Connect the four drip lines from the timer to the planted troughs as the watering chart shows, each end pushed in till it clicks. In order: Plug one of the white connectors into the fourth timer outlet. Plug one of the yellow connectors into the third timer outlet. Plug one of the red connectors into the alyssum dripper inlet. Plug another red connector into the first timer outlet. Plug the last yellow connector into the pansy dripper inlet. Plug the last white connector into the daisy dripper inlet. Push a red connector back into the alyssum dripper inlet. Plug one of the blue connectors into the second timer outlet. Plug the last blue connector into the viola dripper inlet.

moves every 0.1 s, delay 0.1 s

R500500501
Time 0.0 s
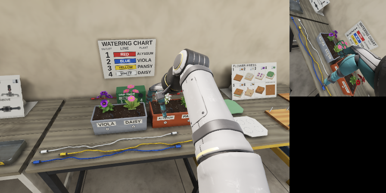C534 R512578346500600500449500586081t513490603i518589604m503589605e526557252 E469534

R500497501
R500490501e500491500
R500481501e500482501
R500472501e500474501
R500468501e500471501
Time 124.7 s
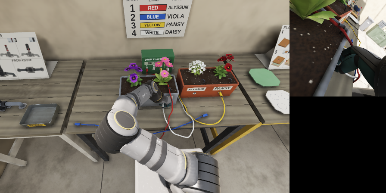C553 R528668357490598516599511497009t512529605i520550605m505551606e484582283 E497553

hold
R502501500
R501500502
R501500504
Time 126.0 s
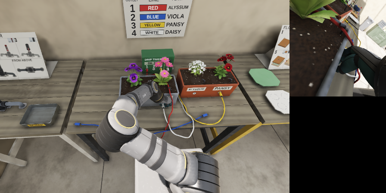C553 R529669359490598516599511497009t510529604i520549605m506552606e485583284 E497553

hold
hold
R500500499
R500499495t505524490i498489496m500488494
R499497494
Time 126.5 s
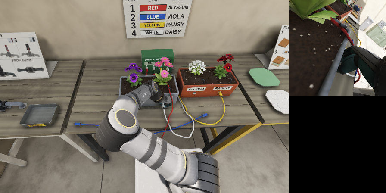C553 R529669359490598516599511497009t510529604i520549605m505552606e485582284 E497553

R498495495t505523491
R498495497
R499496500
R500498502
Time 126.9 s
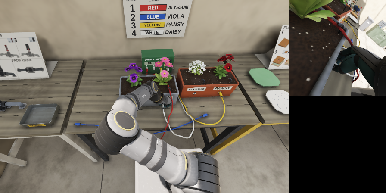C553 R528667357490598516599511497009t511529605i520550605m506551605e484581282 E497553

R500499504
R501500505
R501500505
Rt504522491m499489495
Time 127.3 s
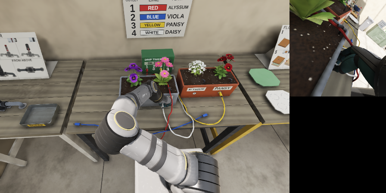C553 R528667358490598516599511497009t511529605i520549605m506551605e485582283 E497553

hold
hold
hold
hold
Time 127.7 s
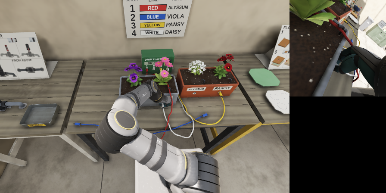C553 R528667358490598516599511497009t510529605i520549605m506552606e485582283 E497553

R500499500
R501499496
R501500492
R501500490
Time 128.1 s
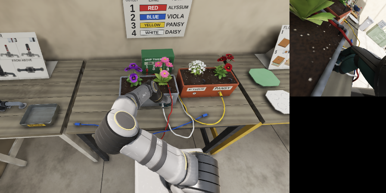C553 R528667357490598516599511497009t511529605i520549605m506551606e485581282 E497553

R501500491
hold
hold
hold
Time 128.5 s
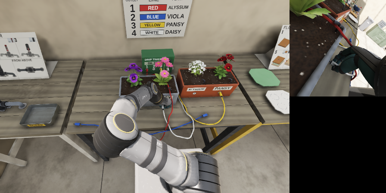C553 R528667355490598516599511497009t511529605i520549605m506551606e484581280 E497553

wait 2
R502501504500502500500
R503502508500503500500
R503502509
R502501508
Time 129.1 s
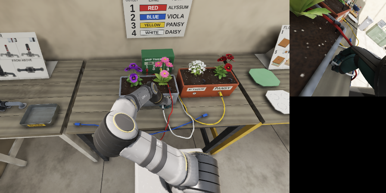C553 R528668356490598516599510495009t511529605i520549605m506551606e484582282 E497553

R502500507
R501500506
R501500506
R501500505
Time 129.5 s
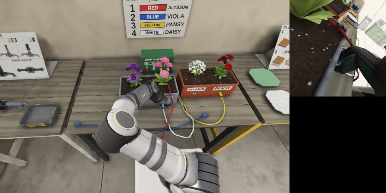C553 R528668358491598516599510494009t511529605i520549606m506551605e484583284 E497553

hold
R500499504500500501500
R500499503
hold
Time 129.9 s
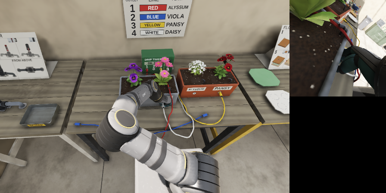C553 R528668359490598516599511494009t511529605i520549606m506551605e485583285 E497553

R500499502500500500500
hold
hold
hold
R500499503t504524490m499488494
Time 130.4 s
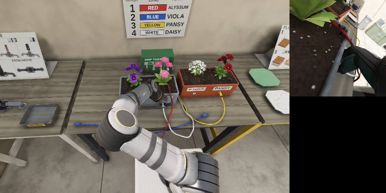C553 R528668359491598516599511494009t511529605i520549606m506551605e485583285 E497553

R500499504t505525489i497487495m499487494
hold
R500499504
hold
hold
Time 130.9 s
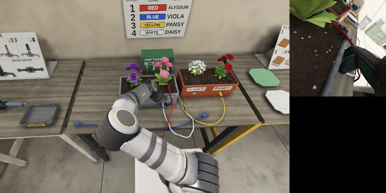C553 R528668359491598516599510494009t510529604i520550606m507551605e485583285 E497553

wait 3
R500500502
R500500501
R500499501
R500498500
hold
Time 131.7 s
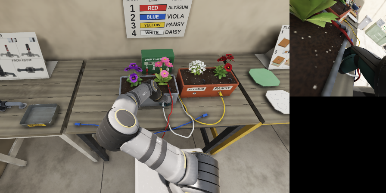C553 R528668359491598516599510494009t511529605i520550606m507551605e485583285 E497553

R501498500
R502499499
R503500500
R502500501
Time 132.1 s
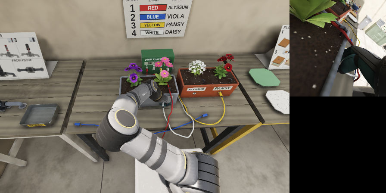C553 R528668359491598516599511494009t511529605i520550606m507551605e485583284 E497553

R502500502
R502499503
R501499504
hold
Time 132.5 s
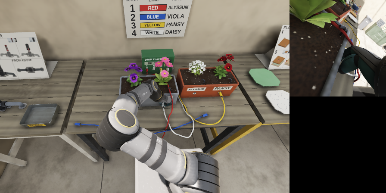C553 R529668359491598516599510494009t511529605i520549606m507551605e485583285 E497553

R502499503
R502500502
R501501500
hold
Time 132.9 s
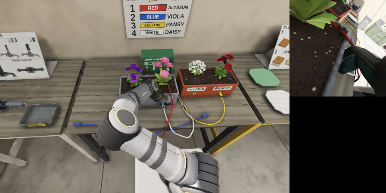C553 R529668359491598516599511494009t510529604i520549606m507551605e485583285 E497553

hold
R499501499
R500501500
R500501501
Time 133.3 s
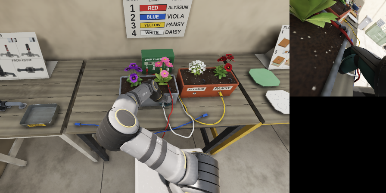C553 R529668359491598516599510494009t511529605i520549606m507551605e485583285 E497553

R500501502
R500501503
R500501504
hold
R500501502
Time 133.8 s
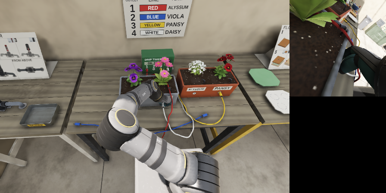C553 R528668359491598516599510494009t510529604i520549606m507551605e485583285 E497553

R499500501
R498500500
hold
R498500500
R499499500
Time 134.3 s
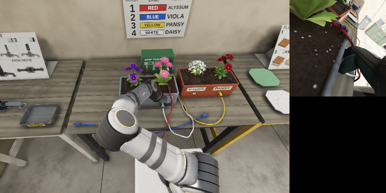C553 R528668359491598516599510494009t511529605i520550606m507551605e484583285 E497553

R500499501
hold
R501499502
R500500503
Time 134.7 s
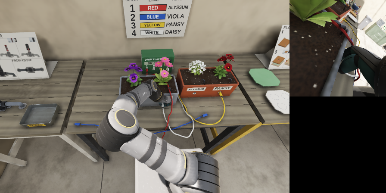C553 R528668359491598516599510494009t511529605i520550606m507551605e485583285 E497553

R500499503
hold
R499499503
R499498501
R500497501
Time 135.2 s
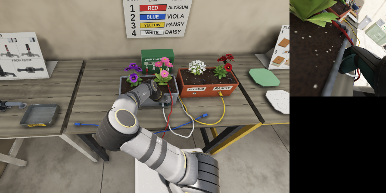C553 R528668359491598516599511494009t511529604i520550606m507551605e484583285 E497553

hold
R501498500
R502498500
hold
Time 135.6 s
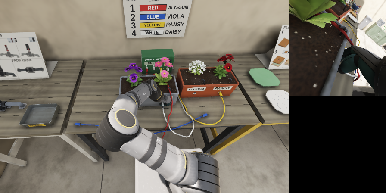C553 R528668359490598516599511494009t512529605i520550606m507551605e485582284 E497553

R503499499
R503499500
R503499501
hold
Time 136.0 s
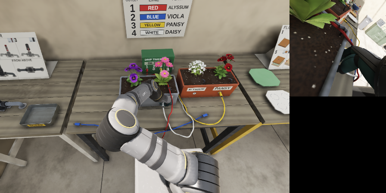C553 R529668359490598516599511494009t512529605i520550606m507551605e485582284 E497553

R502499502
R502499503
R502499504
hold
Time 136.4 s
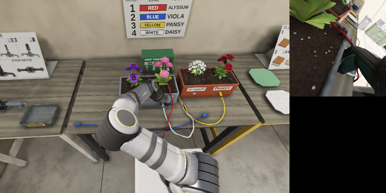C553 R529668359491598516599511494009t511529604i520549606m507551605e485582285 E497553

hold
R501499501
R502500500
hold
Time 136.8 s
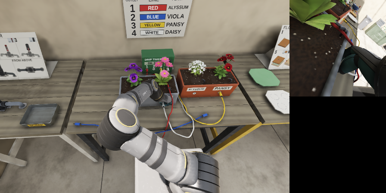C553 R529668359491598516599511494009t510529604i520549606m507551605e485582285 E497553

R502500502
hold
R501500503
hold
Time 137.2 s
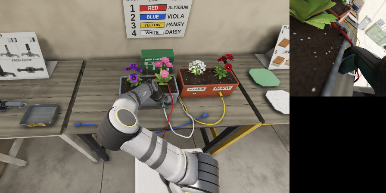C553 R529668359491598516599510494009t510529604i520549606m507551605e485583285 E497553

R502500503
hold
R501500501
hold
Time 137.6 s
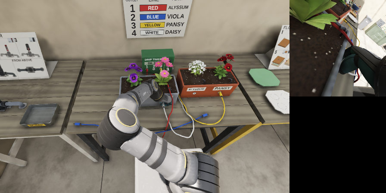C553 R529668359491598516599510494009t510529604i519549606m507551605e485583285 E497553

R500500502
hold
R500500503
R501500504
R501502502
R500501502
